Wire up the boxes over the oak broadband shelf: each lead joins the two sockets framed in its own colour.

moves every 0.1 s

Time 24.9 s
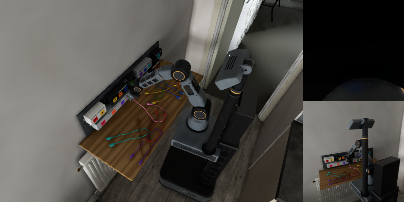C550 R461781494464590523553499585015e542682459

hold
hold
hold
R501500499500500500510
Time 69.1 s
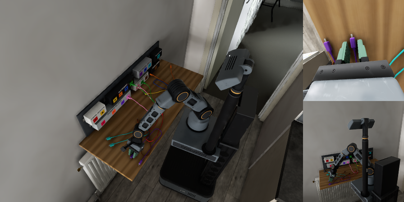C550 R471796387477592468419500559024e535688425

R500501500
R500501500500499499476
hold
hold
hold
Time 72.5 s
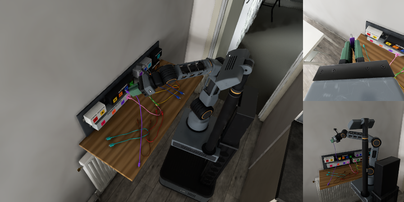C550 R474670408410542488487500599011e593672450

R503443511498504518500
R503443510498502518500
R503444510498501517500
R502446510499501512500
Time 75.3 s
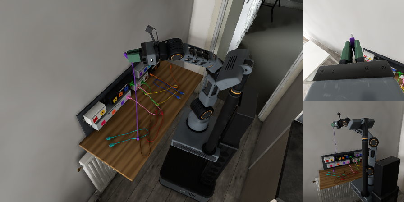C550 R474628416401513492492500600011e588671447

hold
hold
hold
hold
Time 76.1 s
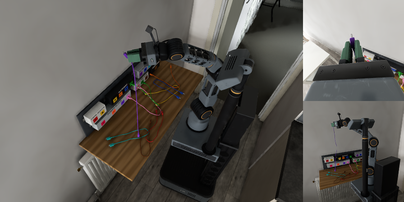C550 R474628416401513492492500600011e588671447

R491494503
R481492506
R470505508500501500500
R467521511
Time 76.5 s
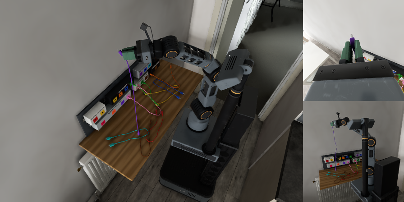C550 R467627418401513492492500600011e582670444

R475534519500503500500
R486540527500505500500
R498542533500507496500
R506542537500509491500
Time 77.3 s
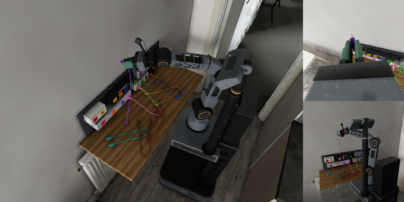C550 R466660444406530513514501599011e594672445

R517539538498510487500
R517539538498510488500
R518539537497509488500
R518539537497508488500
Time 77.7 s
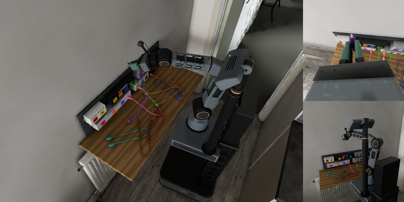C550 R473676460415547524527501596011e599673443

R517539537496508488500
R517539537496507488500
R517539537496507488500
R518539537496507489500
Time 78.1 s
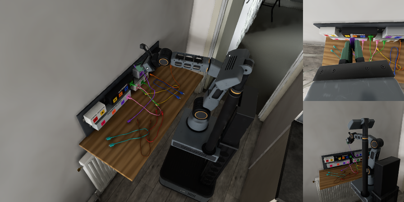C550 R481692475427561529537501593011e599673439

R518539537496506489500
R517539536495505489500
R517538536495505489500
R518538536495505489500
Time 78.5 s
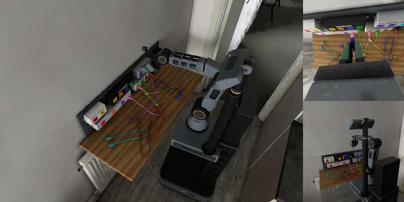C550 R488708491439574529544501590011e594672437

R518538536495504489500
R517539536495503489500
R516539536494503489500
R516540535494503489500
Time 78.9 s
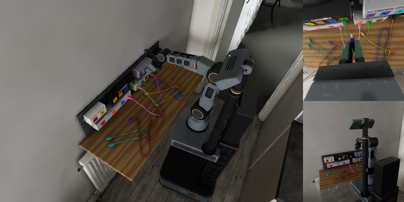C550 R495722504451583526548501588011e585671441

R513541534495502490500
R509542533497502492500
R502544529498502496500
R495545525499502499500
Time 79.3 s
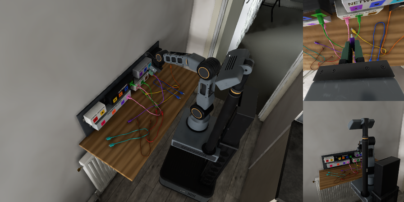C550 R499742519463590521551501586011e575671450

R488540523500502500500
R484532521501502500500
R485517519
R490505517
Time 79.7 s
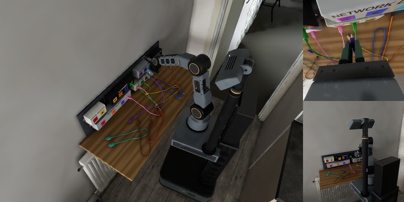C550 R494756528464591522553500585011e565674461

R495498511
R498499504500501500500
hold
hold
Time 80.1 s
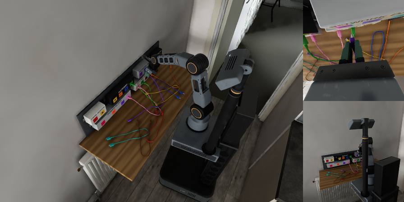C550 R493756531464591523554500584011e563675463

hold
hold
hold
hold
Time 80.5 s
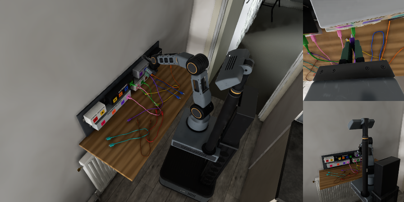C550 R493756531464591523554500584011e563675463

hold
hold
R497501499
R494502497
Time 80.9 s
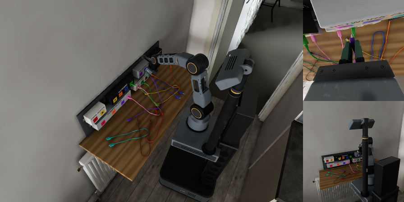C550 R493756530464591523554500584011e563675463

R491502497
R491502498
R492502499
R493501501
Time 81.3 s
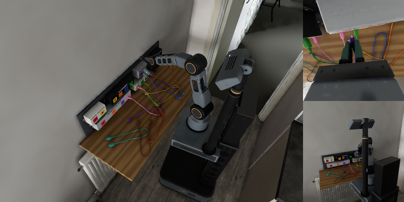C550 R489757530464591523554500584011e561675463

R495500502
R496500503
R496500502
R496500502501499501500
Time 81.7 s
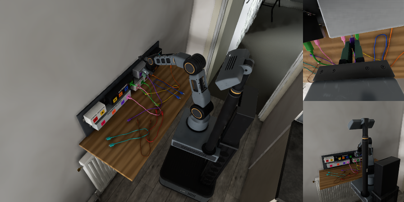C550 R487757530464591523554500584011e560676465

R495500503
R494500504
R491500505501500501500
R490500505501500502500
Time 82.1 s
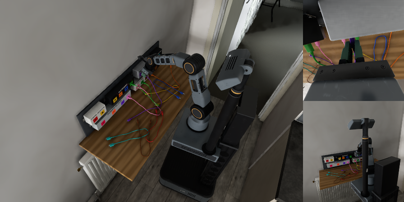C550 R486757531464590523553500585011e559677465

R490500506
R489500506501500503500
R489500506502500503500
hold
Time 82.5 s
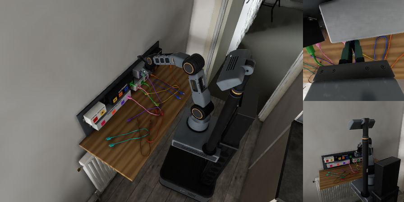C550 R485757532464591522554500584011e558677466

hold
R493500504502500502500
R497500502501500501500
R500500500
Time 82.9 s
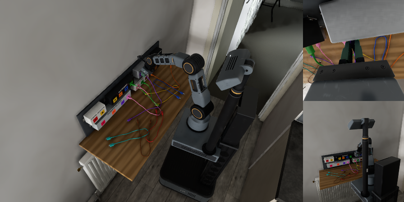C550 R485757532465591523554500584011e558677466

R502500499
R502500499500500500500
hold
hold
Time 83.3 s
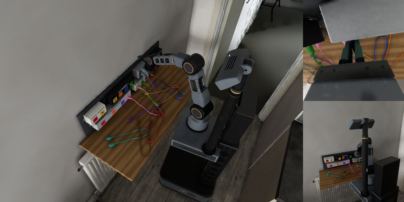C550 R485757532464590523554500584011e559677465

R502500499500500500513
hold
hold
hold
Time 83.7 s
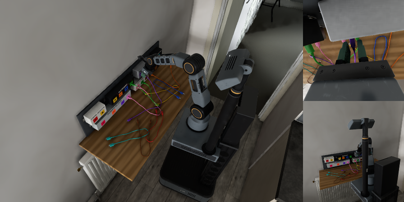C550 R486757531464590523554500584024e559676465

R500499499
R499500500
R501499499500499500505
R506494496
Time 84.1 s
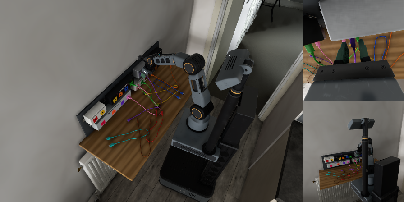C550 R486757531464590523553500585029e559676465

R511486490500499500500
R509478478500494500500
R502473469500488500500
R492473461499483499500
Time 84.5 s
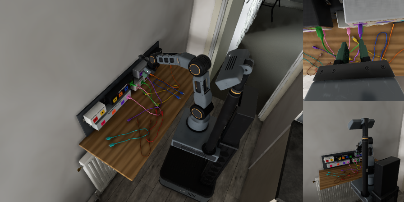C550 R489749523462590520546500589029e566673458

R485478457499481499500
R480488454500480500500
R479498452500479500500
R478507452500479500500
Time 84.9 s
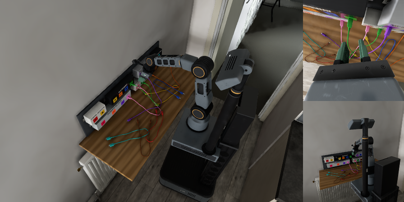C550 R481743502458591507516499599029e569672453

R479514454499480500500
R480520455499480500500
R481523456499480500500
R481526458500480500500
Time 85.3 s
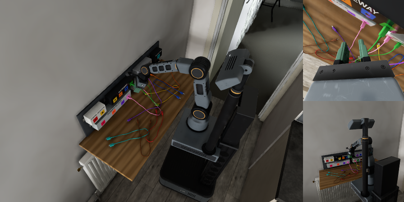C550 R473750486458591496491500600029e565673452

R482529460500480500500
R484533463500480500500
R486537466499480500500
R487540469499480500500
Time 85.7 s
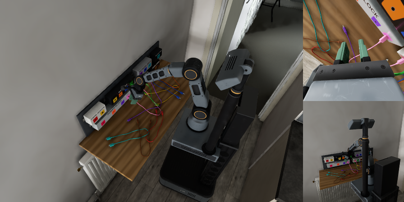C550 R466765468462591483460500592029e556675453

R488541471500480501500
R489539473500481501500
R491534476500483500500
R492525480500488500500
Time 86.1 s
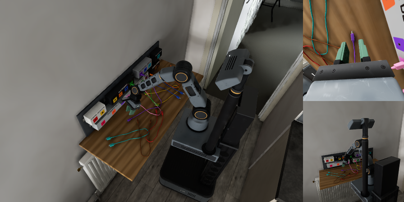C550 R462781458467591474438500578029e543681454

R494516484500493500500
R497507491500497500500
hold
hold
R501500500
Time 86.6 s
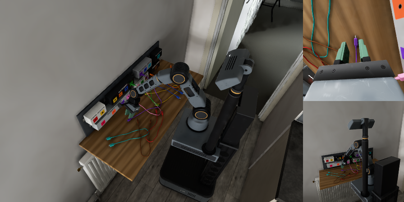C550 R461784454468591473434500576029e540683453

hold
R500500500
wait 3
R501505502500502500494
R501510503501505499500
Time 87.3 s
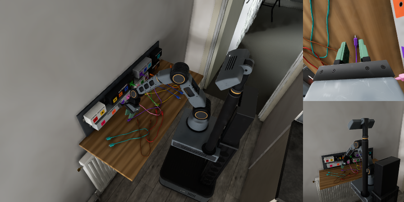C550 R461785455468591473436500577029e539683453

R501515504501506498500
R501517504501506498500
R501518504501505499500
R500517502501503499500
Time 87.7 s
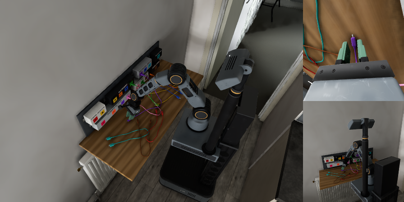C550 R461792456468592477442500582023e536685454

R500514501
R500512500
R500508501
R500505500
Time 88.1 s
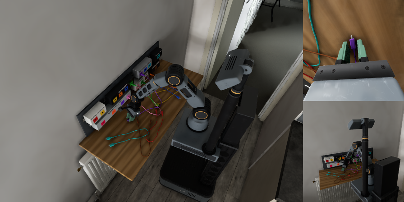C550 R461796456469592478442500582023e533687455

hold
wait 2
R501501500500500500477
hold
hold
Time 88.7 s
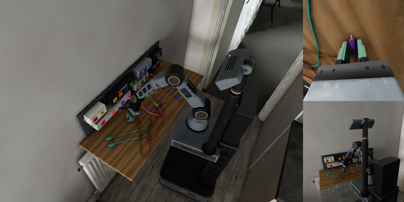C550 R461797456468592478443500582023e533687455

hold
hold
hold
hold
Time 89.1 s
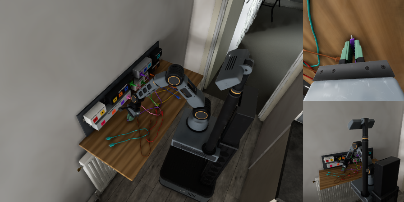C550 R461797456468592478443500582011e533687455

hold
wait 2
R500490500
R501478500500501500500
R503463502500506500500
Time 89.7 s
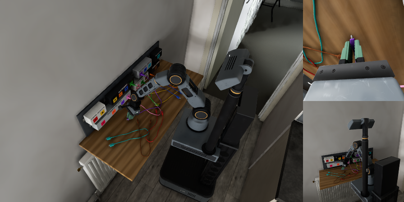C550 R462791456468592478444500583011e536685454

R506454503500512500500
R509447505499516500500
R513445506499518501500
R515445508500518501500
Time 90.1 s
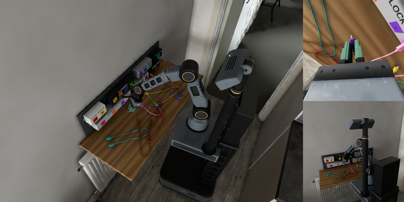C550 R466769459463592485464500593011e551677451

R516445508500518500500
R517445508500518500500
R518448509500518500500
R522458509500519501500
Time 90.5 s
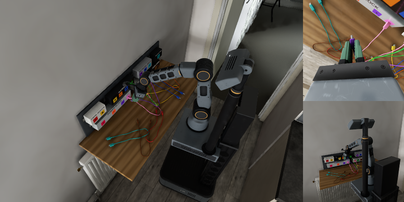C550 R473747462459591496489500599011e569671447

R525475509500519501500
R519508507500519500500
R508539505500518500500
R495556506500518500500
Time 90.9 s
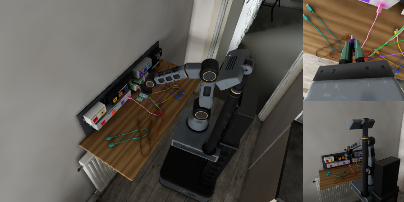C550 R479750465459591505512500599011e576671445

R488555510500518501500
R479550516500518501500
R472544520500518501500
R468536523500517501500
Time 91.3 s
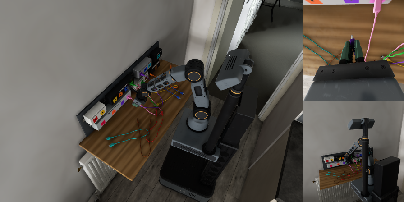C550 R470773471462591517540500592011e558674449

R468528523501515501500
R473517519501512501500
R480507515501508501500
R490501509
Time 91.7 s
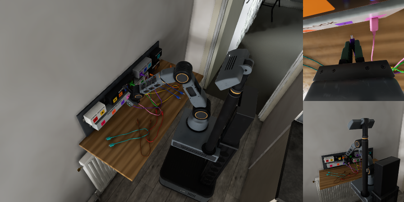C550 R461780478464590523553500585011e544680452

hold
hold
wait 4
R496500499
R493501497499501500500
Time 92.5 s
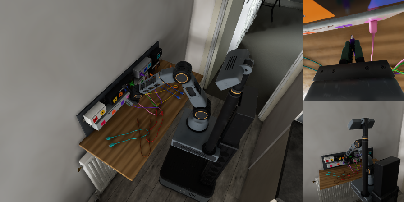C550 R460779479463590523553500585011e543681453

R490502497
R490502498
R491502500500500499500
R492501501
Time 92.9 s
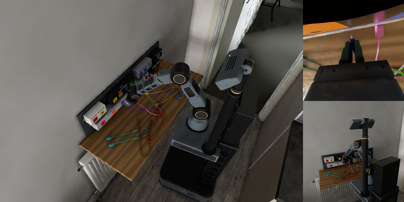C550 R456780478464590523554500584011e540683453

R494500502
R496500502
R497500502
R497500503500500501500
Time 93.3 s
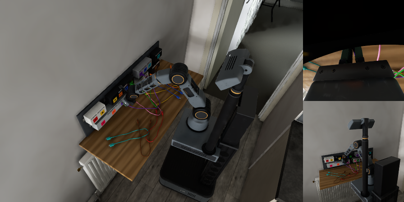C550 R454781479464591523554500584011e538684453

R495499503
R494499504501500501500
R493500505
R491500506501500502500
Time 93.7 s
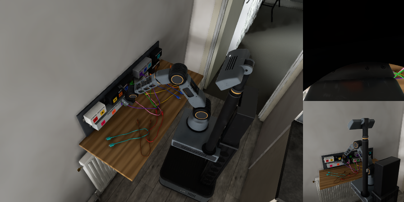C550 R453781479464591523554500584011e537684453

R490500507
R489500508501500503500
hold
hold
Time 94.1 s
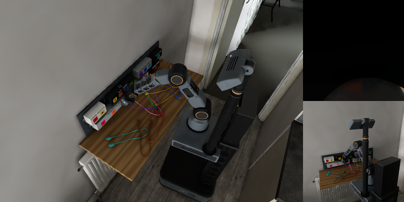C550 R452781480463590523554500584011e536685454

R494499504501500501500
R497499502500500500500
R499499500
R501499499500500500500
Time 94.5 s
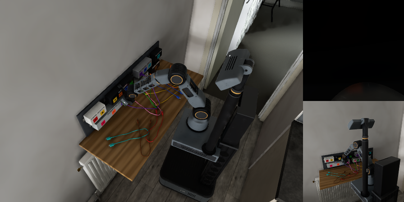C550 R452781480464590523554500584011e537685454

R501499499
R501499499
hold
hold
R501499499500500500513
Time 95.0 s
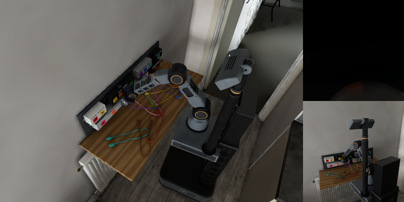C550 R452781480464590523554500584011e537685454

hold
hold
hold
hold
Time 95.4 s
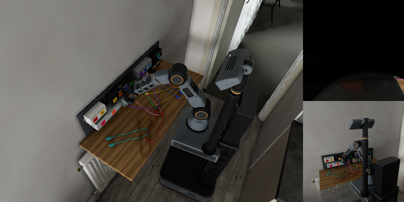C550 R452780480464590523554500584024e537684453

hold
R504497498500500500505
R510491494
R516485490500503500500
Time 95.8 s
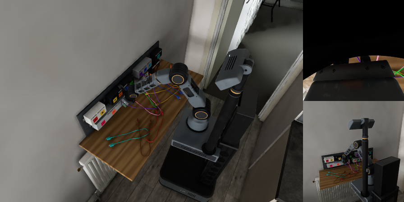C550 R453780479464590523554500584029e539683453

R521481487500508500500
R524480485500514500500
R525481485499517500500
R526485485499519500500
